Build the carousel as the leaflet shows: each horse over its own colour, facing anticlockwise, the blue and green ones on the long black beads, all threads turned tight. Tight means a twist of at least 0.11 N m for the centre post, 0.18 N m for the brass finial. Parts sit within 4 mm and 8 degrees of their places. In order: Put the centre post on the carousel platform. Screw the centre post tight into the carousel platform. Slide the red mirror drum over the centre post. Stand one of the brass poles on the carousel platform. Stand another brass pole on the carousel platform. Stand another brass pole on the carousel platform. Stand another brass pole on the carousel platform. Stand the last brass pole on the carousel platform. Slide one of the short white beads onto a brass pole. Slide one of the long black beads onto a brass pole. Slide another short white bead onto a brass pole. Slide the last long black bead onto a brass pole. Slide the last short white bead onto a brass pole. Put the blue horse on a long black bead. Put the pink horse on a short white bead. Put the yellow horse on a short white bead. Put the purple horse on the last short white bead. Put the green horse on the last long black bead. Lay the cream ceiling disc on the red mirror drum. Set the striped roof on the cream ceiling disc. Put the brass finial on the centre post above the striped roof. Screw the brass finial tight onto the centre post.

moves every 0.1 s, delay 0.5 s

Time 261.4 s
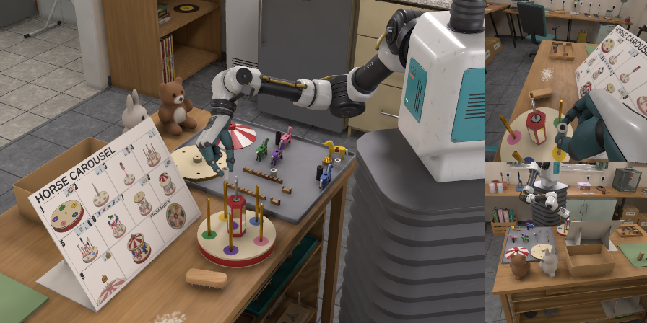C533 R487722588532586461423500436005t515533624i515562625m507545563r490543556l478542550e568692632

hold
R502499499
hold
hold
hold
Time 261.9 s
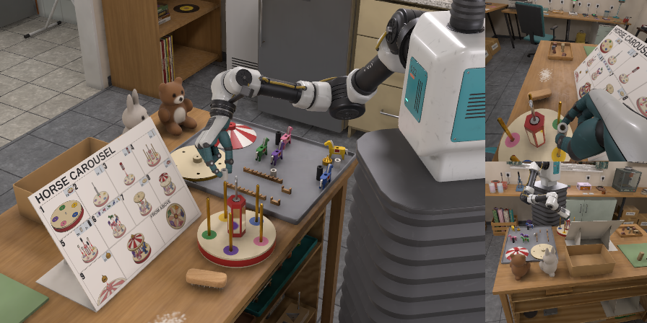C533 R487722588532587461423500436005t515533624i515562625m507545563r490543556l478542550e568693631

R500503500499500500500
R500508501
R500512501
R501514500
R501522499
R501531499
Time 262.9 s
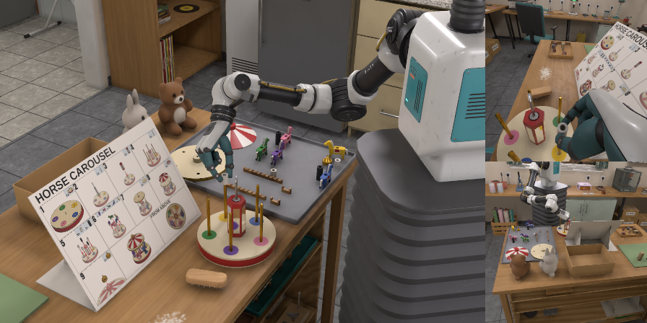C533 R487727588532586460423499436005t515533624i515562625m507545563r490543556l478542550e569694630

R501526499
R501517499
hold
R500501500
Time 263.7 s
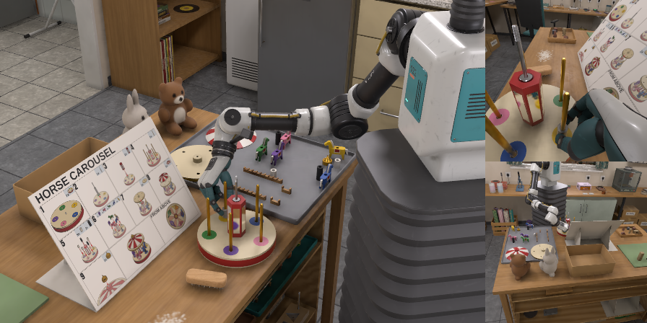C533 R487753588532586460423499436005t515533624i515562625m507545563r490543556l478542550e568701618

Rt501500500i500499500
Rt500498500i500502500
Rt500496500i500504500
hold
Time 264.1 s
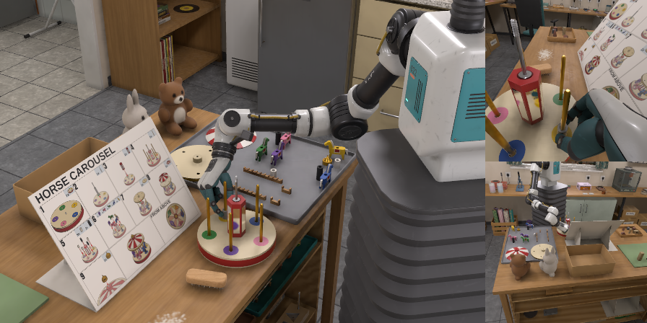C533 R487754588532586460423499436005t515533624i515562625m507545563r490543556l478542550e568701618

Rt500497500i500502500m500500501r500500501l500500501
Rt500498500i500501500m500499505r500499504l500498504
Rt500498500i500501500m500499506l501497504
R500492499r500498506l501499503
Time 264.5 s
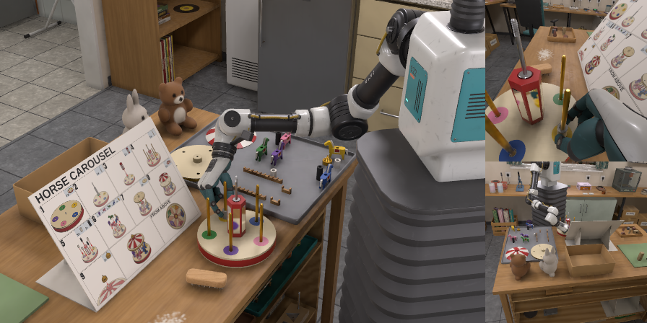C533 R487754588532586460423499436008t516531624i515563625m507545563r490543556l478542550e568701618

R500481499m500498504r500500504l500500502
R501469500m500498504r500500504l500500502
R501462499r500500502
R501459499m499500502r500500502l500500502
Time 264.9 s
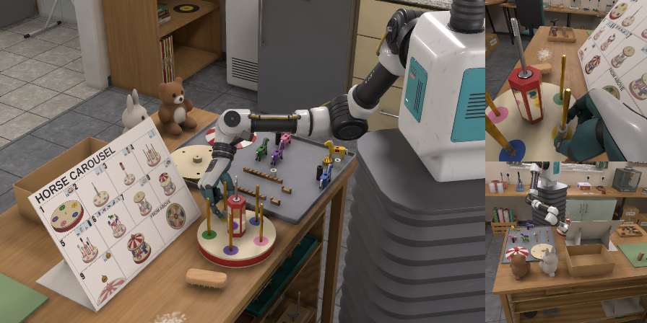C533 R487754588532586460423499436012t515528624i515566625m507544566r490542558l478541553e568701618

R501459499t500499500m499501502r500500502
R503460503500498500500l500500502
R506463511500496499500r500499501
R511472522501494499500m500501501l501500501
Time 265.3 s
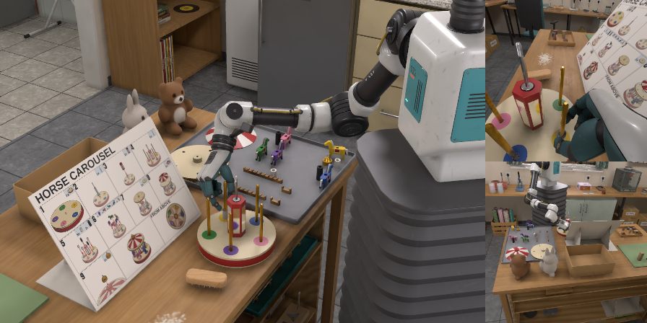C533 R487746588532586460423499436012t515527624i515567625m507542571r490541563l478540556e569700621

R517485533502491499500m500501501l501500501
R518495534501491499500
R515498527501492499500
R509498515
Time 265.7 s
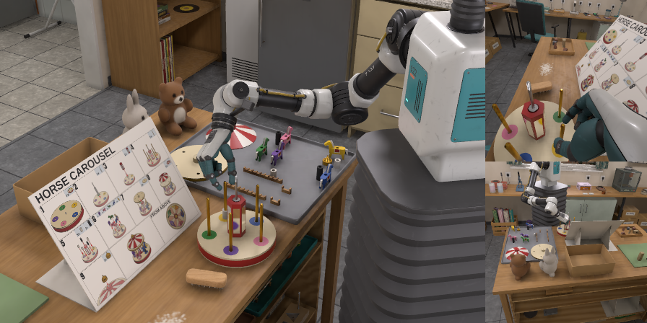C533 R488729590533586461424500435014t515526624i515567625m506543573r490541566l478540558e569694631

hold
R501499500
hold
hold
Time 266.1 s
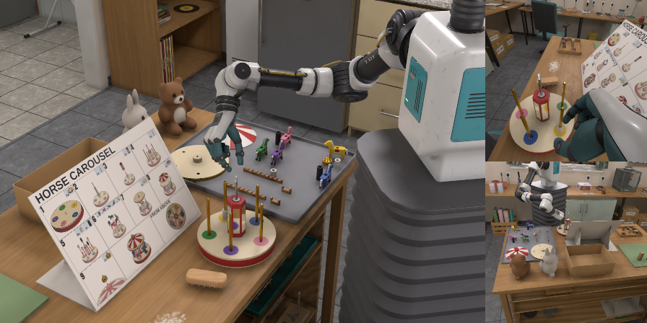C533 R494725602537586466431501427014t515526624i515567625m506543574r490540566l479540559e570686640

B496500498
B485498491
R502498499500499500500 B470496482
B456495474
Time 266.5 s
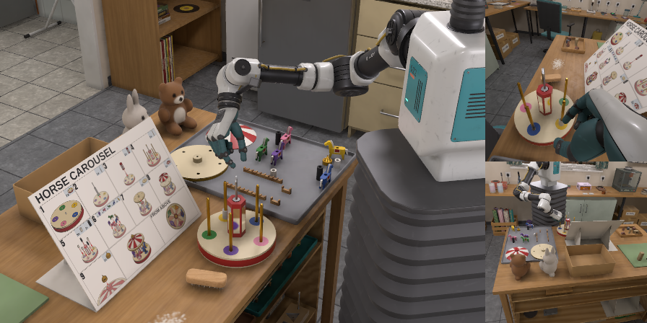C533 R495725604538587468433502426014t515526624i515567625m506543574r490540566l479540559e571683643

B448495469
B445494467
B448495469
B457496474
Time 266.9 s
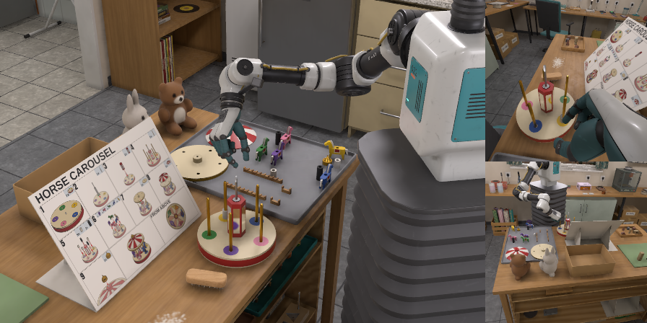C533 R499726607539586467432503427014t515526624i515567625m506543574r490540566l479540559e575683644

B470497482
B487498491
hold
hold
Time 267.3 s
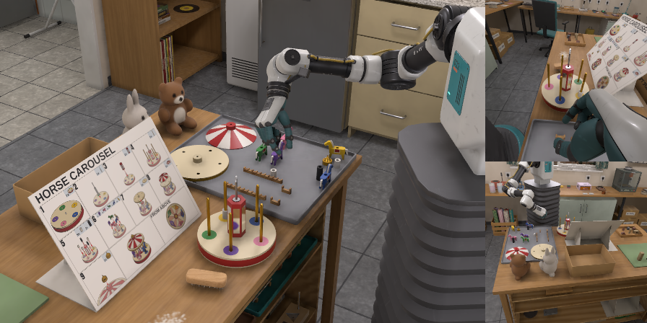C533 R530725622535587464426502433014t515526624i515567625m506543574r490540566l479540559e605683651

hold
hold
hold
R504497499
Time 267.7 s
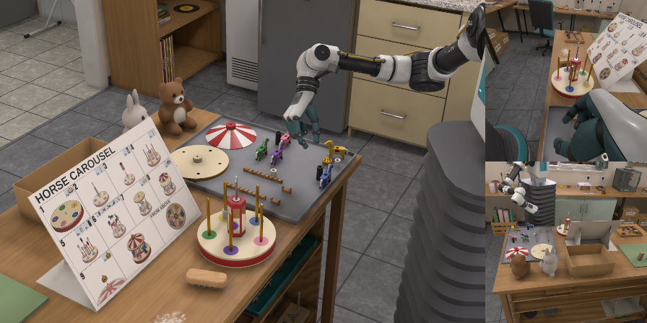C533 R545725627533587462423502436014t515526624i515567625m506543574r490540566l479540559e623685652

hold
hold
hold
hold
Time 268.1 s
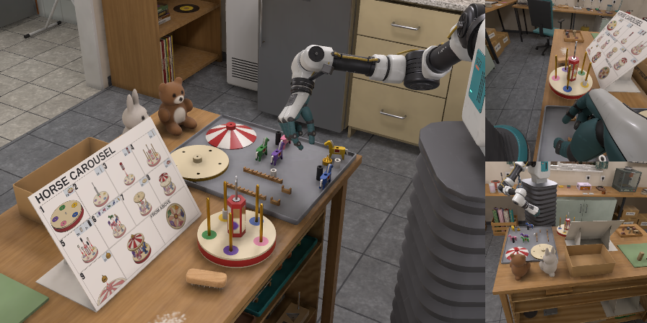C533 R542725627534586462423502436014t515526624i515567625m506543574r490540566l479540559e623684653

R505506505500499500500t500498500i500502500
R510515511500497501500
R516525518500496501500
R518531522500495501500
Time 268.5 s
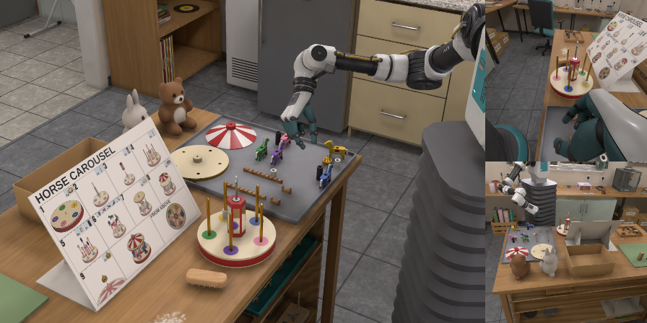C533 R543725627534586463423502436014t515526624i515567625m506543574r490540566l479540559e623684653

R520534524500494501500
R519533523499494501500
R515528517499496500500
R510523511500497500500
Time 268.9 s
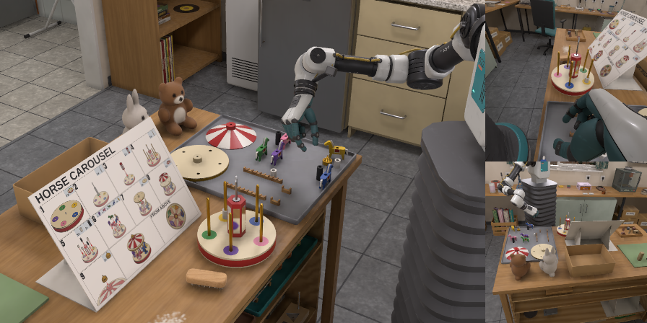C533 R545729630534587463425502434017t515525624i516569625m506544574r490540566l479540559e624683654

R505513504
hold
hold
hold
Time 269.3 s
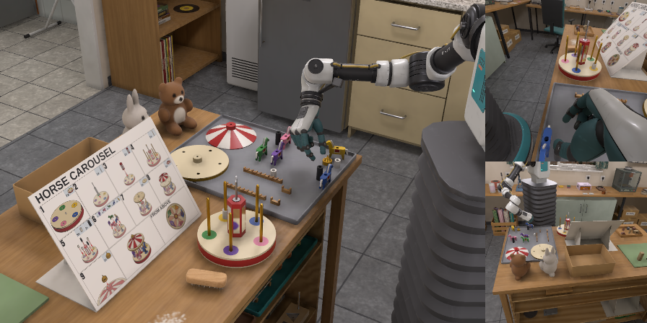C533 R553743640536586465430500429017t515524624i516569625m506544574r490540566l479540559e625685653

hold
R500498500
hold
R500498500
hold
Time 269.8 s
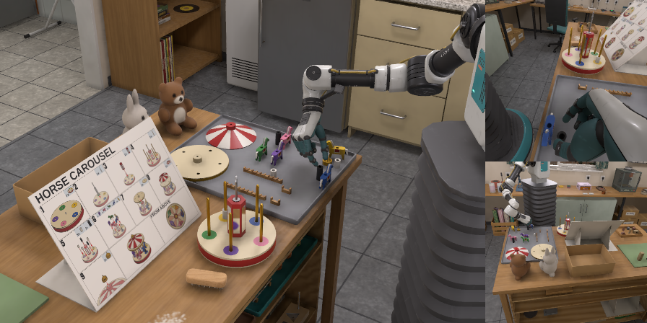C533 R554748642536587465431500428017t515524624i516569625m506544574r490540566l479540559e624687651

hold
R500506499
R501513499
R501516498
R500513499
R500510499
R501507499
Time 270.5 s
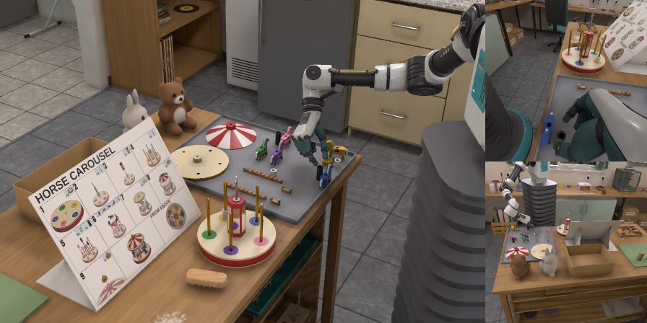C533 R554748642536587466431500428017t515524624i516569625m506544574r490540566l479540559e624686651

hold
R500499499
hold
hold
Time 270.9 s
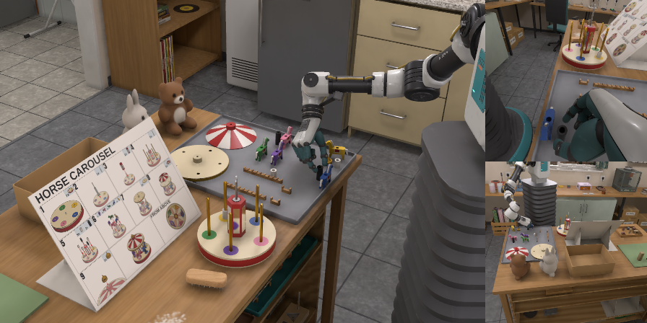C533 R554754642536586465431500428017t515524624i516569625m506544574r490540566l479540559e621689648

hold
Rt500504500i500496500
hold
Ri500496500
Rt500503500i500496500
Rt500503500i500496500
Ri500495500
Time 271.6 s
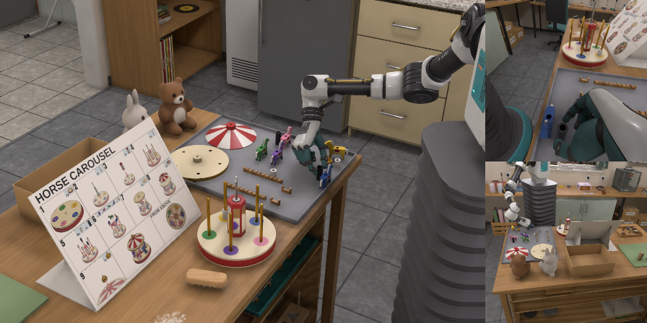C533 R554756642536587466431500428017t515524624i516569625m506544574r490540566l479540559e620690647

Rt500503500i500495500
Rt500503500i500495500
Ri500497499
Rt500507498i501493497m500500497r500500497l500500498
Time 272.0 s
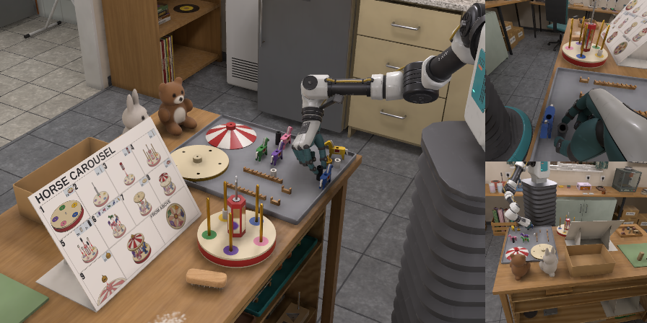C533 R554756642536587466431500428011t515528624i516565625m506544574r490540566l479540559e620690647

R500495499t500508498i501493497
R500489499t500510497i501491497m500500497r500500497l501500497
R500482499t501509498m500500497r500500497
R500476498i501492498m500500497r500500497l501501498
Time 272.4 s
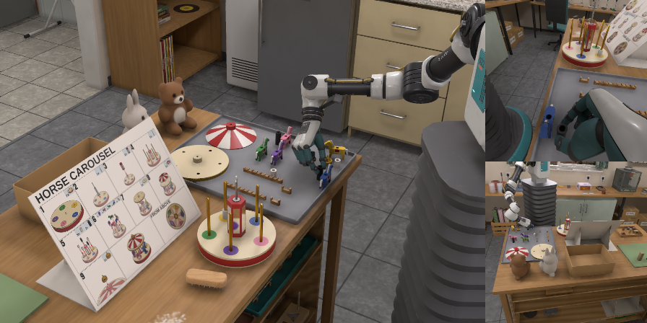C533 R554756642536587466431500428007t515530624i516561626m506544574r490540566l479540559e620690647

R494474490500502500500m500500497r500500497l500500498
R483475477500504500500
R473477465500505500500m500500497r500501497l500500498
R468477460500506500500
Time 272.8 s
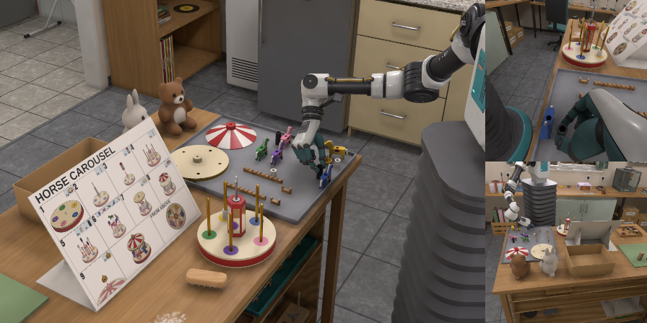C533 R554754642536587466431500428006t515531624i516560625m506544571r490540563l479540557e621689647

R467476458500507500500
R467477459500507500500m500500497r499501498l500501498
R467477459500506500500
R467477458499506500500
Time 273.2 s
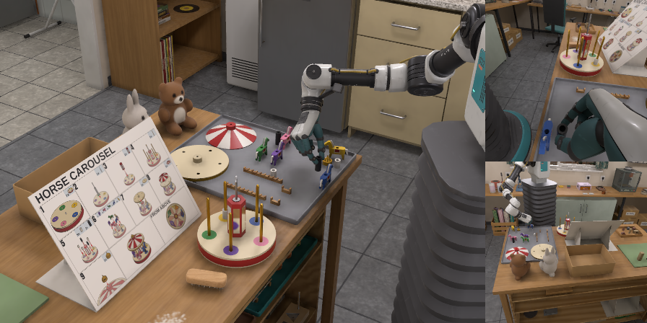C533 R550744637535587465429500430006t515531624i516560625m506544568r490540560l479540554e623688649

R468477458500507500500m500501498r500502499l500501499
R468477458500507501500
R468477459500507501500
R468477459500506500500
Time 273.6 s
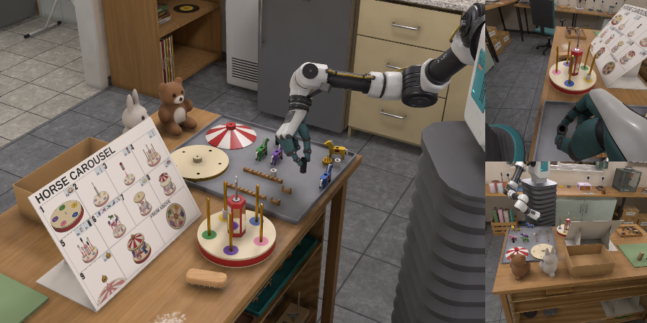C533 R539736623532587462423500436006t515531624i516560625m506544565r490541557l479540553e618692643

R469477460500506500500
R470478461500506500500
R475484468501506500500
R482492476
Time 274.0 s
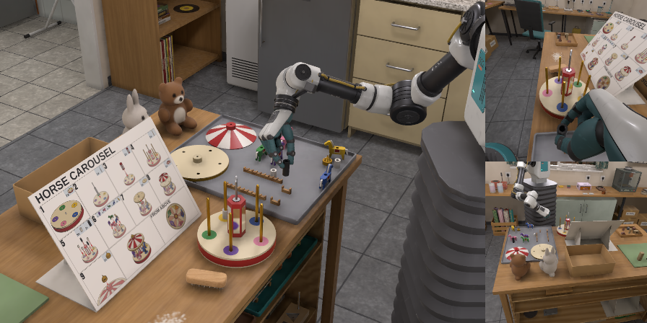C533 R525728606529587459418500443006t515531624i516560625m506545562r490543556l478542551e608698630

R491498486500502501500
R497499494
hold
hold
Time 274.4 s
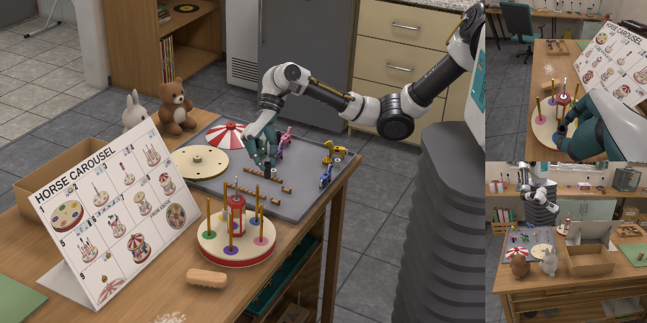C533 R511719589525586456413500451006t515531624i516560625m506545562r490543556l478542551e594699610

hold
hold
R501499498
R502499498
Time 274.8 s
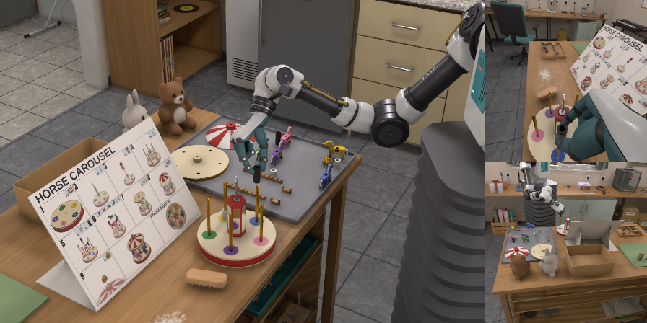C533 R507718584523587456412500453006t515531624i516560625m506545562r490543556l478542551e592699607

hold
hold
hold
R501503499500500499500
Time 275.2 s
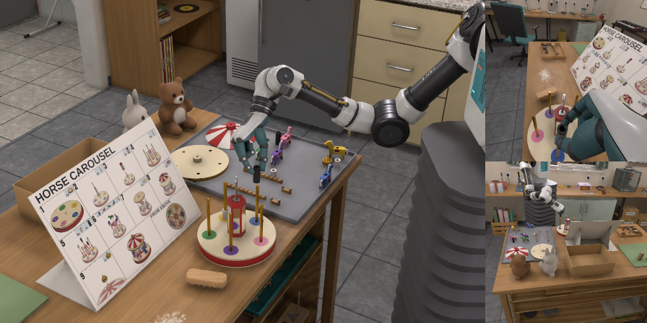C533 R507718584523587456412500453006t515531624i516560625m506545562r490543556l478542551e592699606

R502507500500500498500
R502510499499500498500
R502513499
R501522499
R500532499
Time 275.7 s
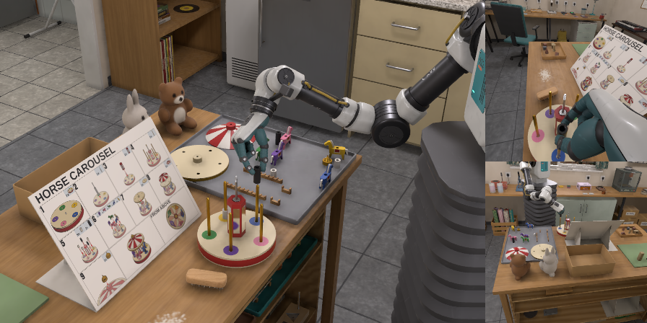C533 R507718584523587456412500453006t515531624i516560625m506545562r490543556l478542551e592699606

R500538499
R500539499
R501538499
R501536499
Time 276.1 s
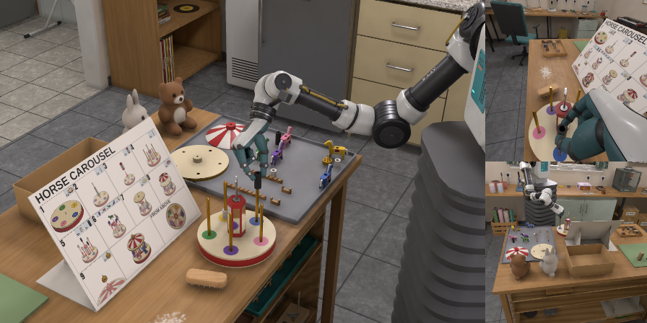C533 R508723584525586455412501453006t515531624i516560625m506545562r490543556l478542551e593700606

R501526499
R500516499
R500506499
hold
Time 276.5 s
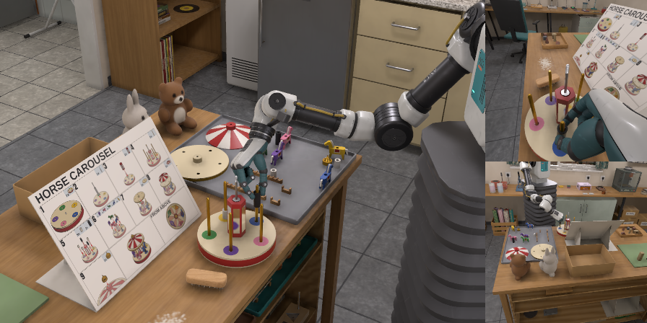C533 R507739584525585455412501453006t515531624i516560625m506545562r490543556l478542551e594700605

hold
hold
hold
Rt501505499i501496499
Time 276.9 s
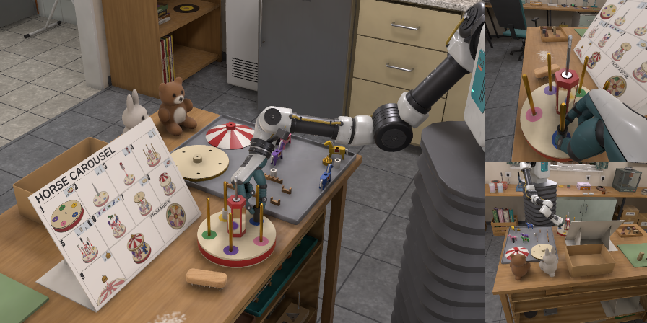C533 R507749584525585455412501453006t515531624i516560625m506545562r490543556l478542551e593700604

Rt499500500i500499500
Rt500498500i500502500
Rt500496500i499504500
Rt500495500i499507500m500500502r500499502l500499501
Rm500497504r500496504l501497503
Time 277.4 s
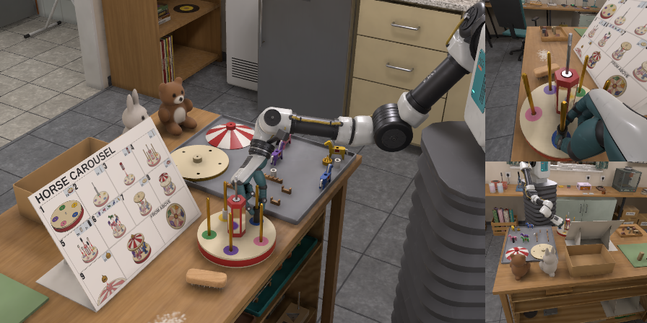C533 R507749584525586455412501453006t515531624i516560626m506545562r490543556l478542551e593700604

Rt500499500i500503500m500499505r500499505l500499504
Rm500499508r500499503l500499503
Rr500501505l501499505
Rm500500505
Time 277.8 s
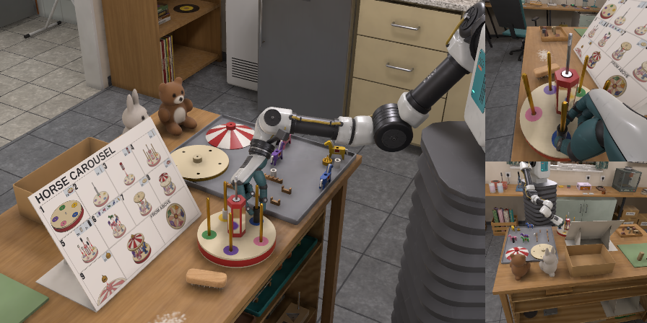C533 R507749584525586455412501453011t515528624i515563626m506545562r490543556l478542551e593700604

Rl501500504
Rm500500502r500500502
hold
R501496499t500498500i500502500r500499501
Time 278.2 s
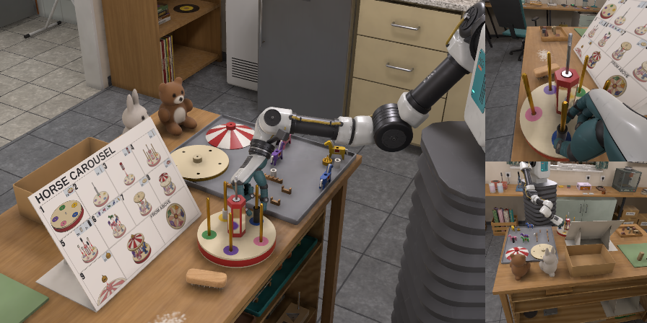C533 R507749584525586455412501453014t515526624i515568626m506543570r490541561l478540555e593700604

R501485499r500499501
R501472500
R501461500
R501456499
R500454500
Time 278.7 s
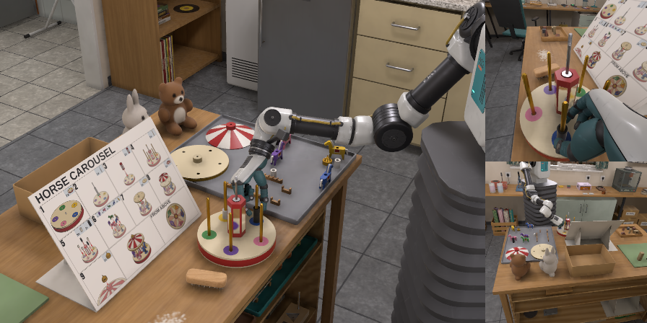C533 R507749584525586455412501453014t515526624i515568626m506543573r490541565l479539560e593700604

R500455502500501500500
R502463510500505500500
R505473517500509500500
R512489521500515499500
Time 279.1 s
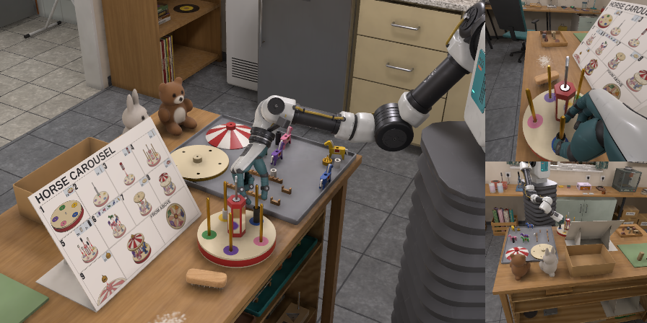C533 R507738584525586455412501453017t515524624i515570626m506543574r490540566l479539560e594701605

R518499520500519500500
R522505519500521500500
R522505519500521500500
R521505519500521500500
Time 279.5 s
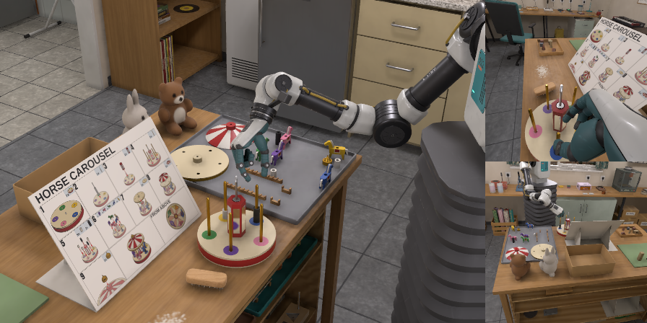C533 R507723587523586454410501457017t515524624i515570626m506543574r490540566l479539560e594700607

R521506519500521500500
R521506519500520500500
R521506519500520500500
R521505519501521499500
